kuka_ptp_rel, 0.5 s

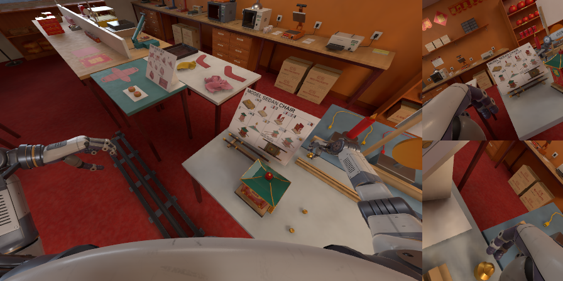R joints 27 45 -16 48 56 -40 -11, 586 -592 831, 0 0 -100, 98 -22 0, 43, tips 15 17 125, 24 76 126, 6 76 126, -10 40 66, -21 39 59. L joints -6 34 43 117 100 -98 -33, 370 351 1118, 10 -47 -87, -65 64 -42, 46, tips 15 -16 124, 24 -77 125, 6 -77 125, -10 -41 66, -22 -39 60. Torso joints 821. Base. Head 0 51. Camera 126 0 1526, 63 0 -78, 0 -100 0

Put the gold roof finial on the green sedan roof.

R: PTP_REL {A1 0.71, A2 -1.17, A3 -0.08, A4 -2.81, A5 0.82, A6 1.42, A7 -2.31}
R: GRIP(43.0)
L: GRIP(47.0)
